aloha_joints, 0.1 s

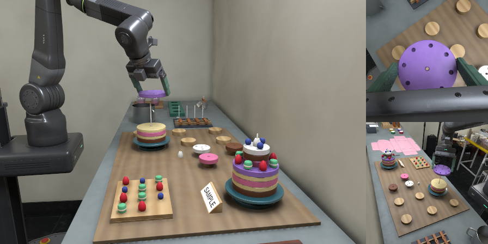R joints 27 21 88 34 71 85, 475 -143 213, 30 44 -85, 83 -55 0, 103. Torso joints 449. Base. Camera 423 -1140 357, 15 96 -25, 99 -16 0
[0.478, 0.364, 1.532, 0.594, 1.238, 1.482, 0.94, 0.449, 0.000, 0.000, 0.000]

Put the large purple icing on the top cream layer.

[0.516, 0.378, 1.552, 0.595, 1.231, 1.432, 0.85, 0.449, 0.000, 0.000, 0.000]
